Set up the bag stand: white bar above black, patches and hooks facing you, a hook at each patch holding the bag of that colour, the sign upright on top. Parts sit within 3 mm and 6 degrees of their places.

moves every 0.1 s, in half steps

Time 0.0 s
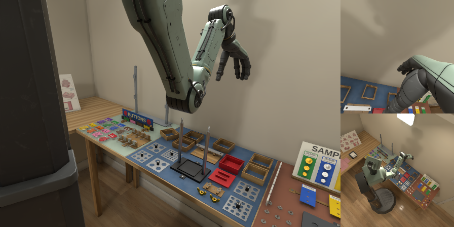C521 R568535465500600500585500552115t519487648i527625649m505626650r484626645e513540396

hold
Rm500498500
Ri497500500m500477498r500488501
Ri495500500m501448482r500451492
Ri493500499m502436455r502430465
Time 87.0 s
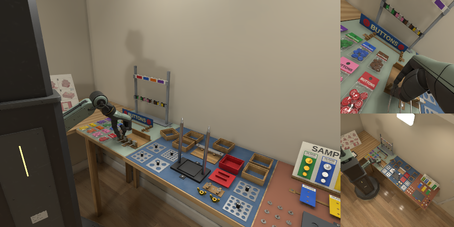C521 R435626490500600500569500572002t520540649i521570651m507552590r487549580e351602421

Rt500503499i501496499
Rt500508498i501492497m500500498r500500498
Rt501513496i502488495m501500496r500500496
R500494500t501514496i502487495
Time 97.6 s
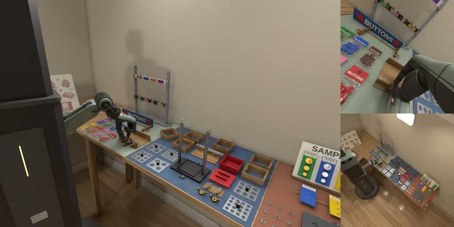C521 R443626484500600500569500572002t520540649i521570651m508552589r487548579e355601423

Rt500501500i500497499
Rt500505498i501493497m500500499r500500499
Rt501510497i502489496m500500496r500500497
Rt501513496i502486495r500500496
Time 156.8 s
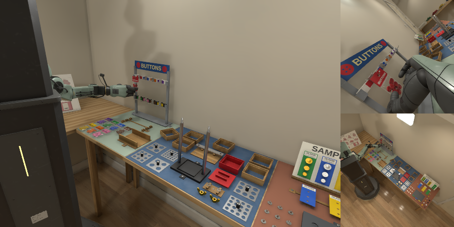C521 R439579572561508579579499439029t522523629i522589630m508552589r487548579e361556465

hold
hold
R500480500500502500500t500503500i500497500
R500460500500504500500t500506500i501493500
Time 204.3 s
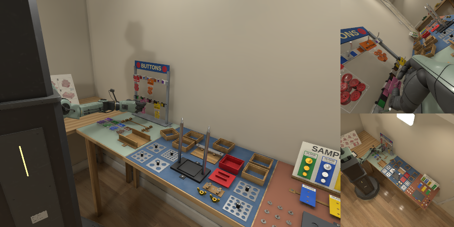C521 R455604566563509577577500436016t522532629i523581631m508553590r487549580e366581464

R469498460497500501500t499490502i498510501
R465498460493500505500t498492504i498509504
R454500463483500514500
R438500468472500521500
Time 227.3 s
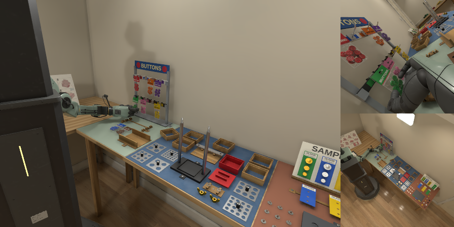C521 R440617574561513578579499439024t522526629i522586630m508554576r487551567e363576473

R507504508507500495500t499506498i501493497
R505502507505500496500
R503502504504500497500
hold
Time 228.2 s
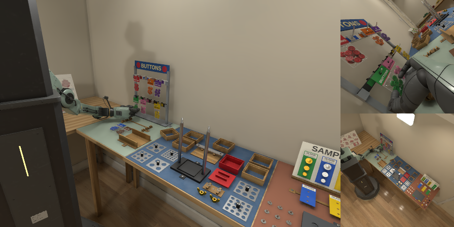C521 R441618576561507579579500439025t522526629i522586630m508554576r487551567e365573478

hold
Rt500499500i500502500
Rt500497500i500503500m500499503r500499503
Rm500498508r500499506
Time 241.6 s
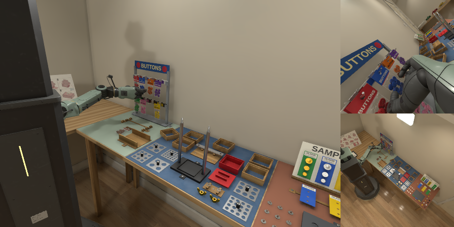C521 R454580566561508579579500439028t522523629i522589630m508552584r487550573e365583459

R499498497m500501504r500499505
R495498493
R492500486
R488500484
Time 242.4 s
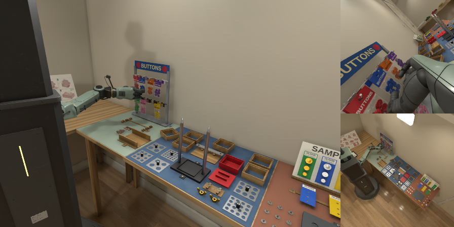C521 R452580562561508579579500439029t522523629i522589630m508552589r487549579e363585455

hold
hold
hold
R498480499t500501499i500498500
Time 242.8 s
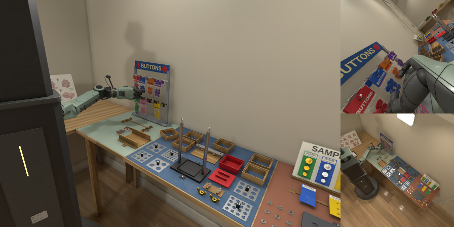C521 R452579562561508579579500439029t522523629i522589630m508552589r487549579e363585455

R499460497500502500500t500505499i500495500
R502444501499506502500t500508500i501492500
R504438505499506502500t500504500i500495500
R510454515t500502500i500495500
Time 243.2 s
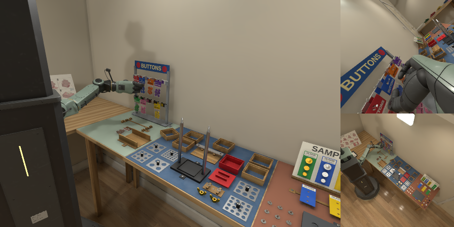C521 R452570562563508577578500437020t522529629i523583630m508552589r487549579e364583458

R515474519t500501500i500497500
R515488518t500502500
R511496513t500503500
R508500511t500500499i500499500
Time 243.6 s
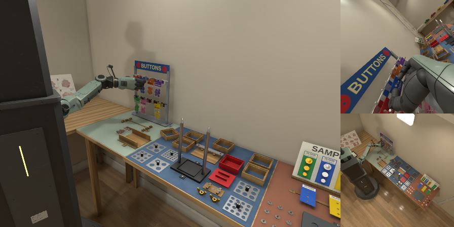C521 R455565566563509577577500436016t522531629i523580630m508552589r487549579e366581463

R506500510t500502499i500496499m500500498r500500499
R503500506t500502500i500500501m500500501r500500501
R502500501t500501500i500499500m500500501r499500500
Rt500503499i500498499m500500498r500500498
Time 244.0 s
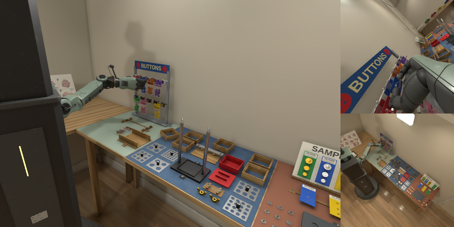C521 R456565568563509577577500436013t522533628i523578631m508552589r487549579e367581464

Rt500504499i500496498m500500496r500500496
Rt500500501i500502501m500500501r500500501
R496500498t500497501i499505501
R488500484t500493501i499508501r500500503
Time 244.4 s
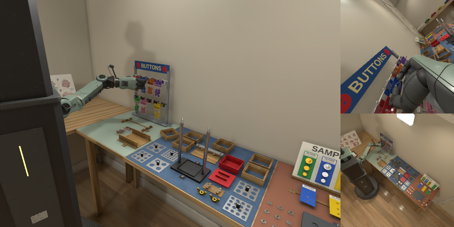C521 R456565568563509577577500436012t522534628i523579630m508552589r486548579e367581464

R476500469t500491501i499509500
R469502460t499490502i499510501
R468508455497502501500t498491504i498508504
R467522448490502506500
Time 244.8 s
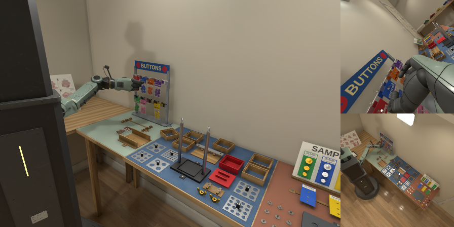C521 R450566559564510576577500436029t522523631i522590632m508552590r487548580e363585456

R465536442483500514500
R466548438475498521500t500499501
R464556432470498525500
R466560433468500526500
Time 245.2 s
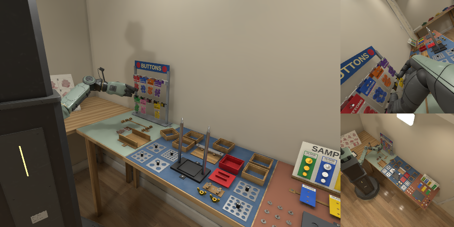C521 R442577545560532573578500437033t521520633i521592634m508552590r487548580e358589443

R466564436466500525500
R469566440467498527500
R471568441467498527500
R472572443464500528500
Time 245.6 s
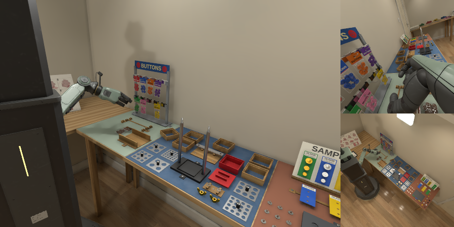C521 R435590532551557564578500438033t521520633i521592634m508552590r487548580e355590435

R475574445464500528500
R479576450464498528500
R480578453461498529500
R484578459463500530500
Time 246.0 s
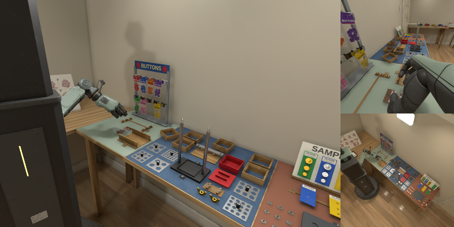C521 R428611518534584543579500439033t521520633i521592634m508552590r487548580e355591432

R489576466467500527500
R493560476477500517500
R495542484
R496522491496500503500
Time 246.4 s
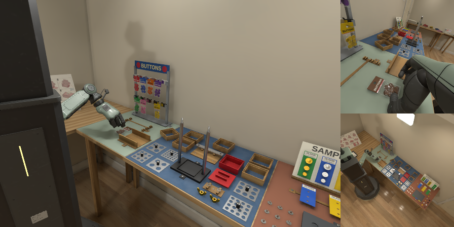C521 R426625512522594527579500439033t521520633i521592634m508552590r487548580e356591433

hold
hold
R502500501
hold
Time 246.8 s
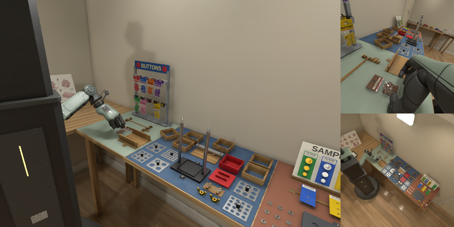C521 R425626511521594527579500439033t521520633i521592634m508552590r487548580e356591433

hold
R504504502496500503500
R506510506492498507500
R510518510484498512500
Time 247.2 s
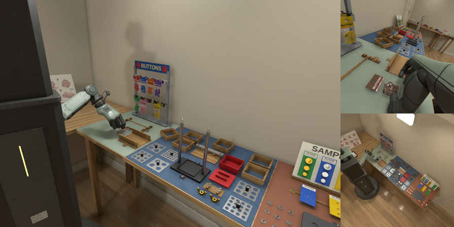C521 R426627512518595524579500439033t521520633i521592634m508552590r487548580e357590435

R513522514481498515500
R511522513481498515500
R509522509481500515500
R507520508483500514500
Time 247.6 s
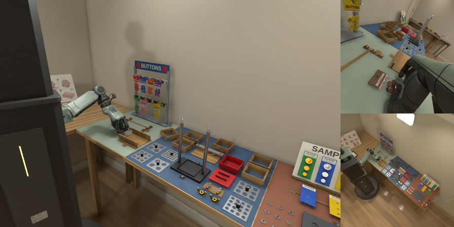C521 R428632514509599511580500440033t521520633i521592634m508552590r487548580e362588446

R505518507485500510500
R503516504489500508500
R502512501493500505500
hold
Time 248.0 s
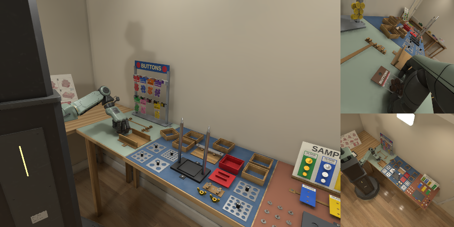C521 R429636514501600500580500440033t521520633i521592634m508552590r487548580e365586451

hold
hold
R498504499t501504496i501497496
R500508500t501507496i501494496
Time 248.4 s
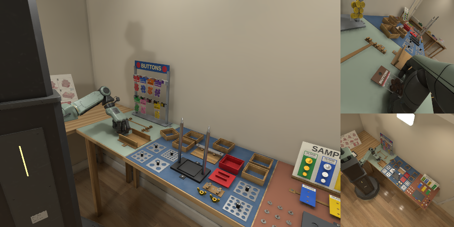C521 R428637514501600500580500440032t521521632i521591633m508552590r487548580e365586451

R500508500t501510496i502491497
R500504500t500499501i500501500
Rt500501499i500498499m500500498r500500498
Rm500499496r500500496
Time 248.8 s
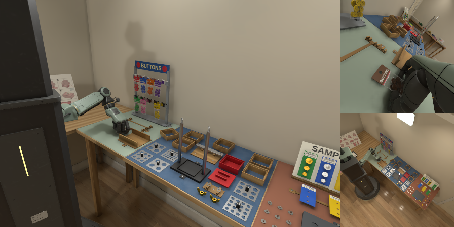C521 R428637514501600500580500440027t522525630i522588631m508552589r487548579e365586451

Rt501505498i501495499
Rm500500496r500500496
Rm500500497
R499498502m500500497r500501497
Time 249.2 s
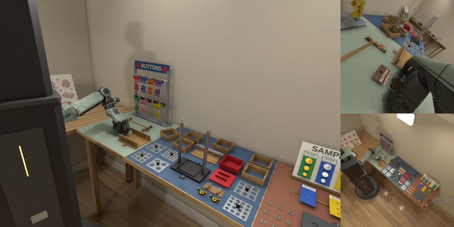C521 R428637514501600500580500440024t522526628i523586630m508552584r487549574e365586451

R498486499506500497500m500501497
R499472497511500492500i500496499
R499474497515500490500t500504500i500496499r500501499
R498480499516500488500
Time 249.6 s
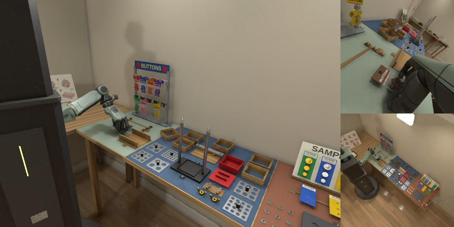C521 R429633514504600506580500440023t523527629i522585630m508553581r486550573e363587447

R501482503521500482500t500505499i501495499m500500498r500501497
R506482506529500477500t500506498i501494498m500500497
R512480511534500475500
R520478518535500474500m500501497r500501498
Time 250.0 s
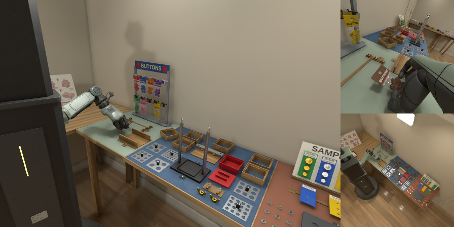C521 R431628517521594528580500440023t523527629i522585630m508553578r486551570e358590438

R528480524535500474500
R535482533535502474500
R541484538535502474500
R545484543536500472500
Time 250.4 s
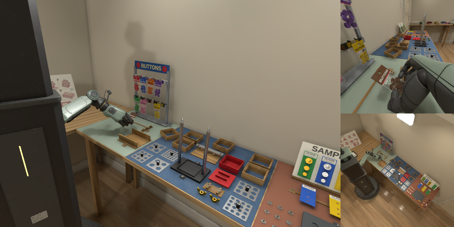C521 R439623525539577551579500439023t522527629i522585631m508554576r486552568e356591433

R550486546536500472500
R555488550535500474500
R556492551535502474500
R553494549532502474500
